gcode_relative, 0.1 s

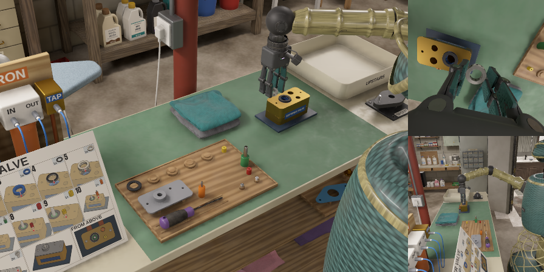R 725 -290 154, 0 0 -100, 3 100 0, 40. Base. Camera -243 816 1043, 61 -52 -60, -63 -77 3

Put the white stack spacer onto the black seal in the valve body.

G91 G1 X0.1 Y-16.7 Z-8.8 A0.0 B0.0 C0.0 S35.5
